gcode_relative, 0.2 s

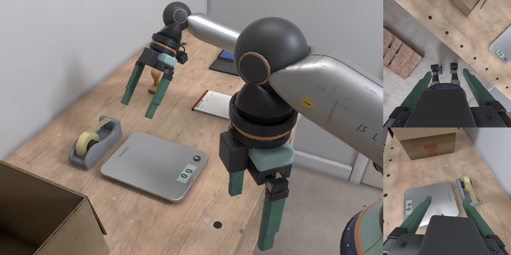R 463 -531 1014, 56 34 -75, 45 -89 -6, 80. L 406 -61 1152, 0 0 -100, 0 -100 0, 80. Camera 575 220 1556, -24 -74 -63, -95 32 -1

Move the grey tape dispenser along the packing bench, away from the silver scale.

T1 G91 G1 X38.5 Y-18.5 Z-14.9 A-1.6 B-2.2 C3.4 S80.0
T2 G91 G1 X0.0 Y0.1 Z0.0
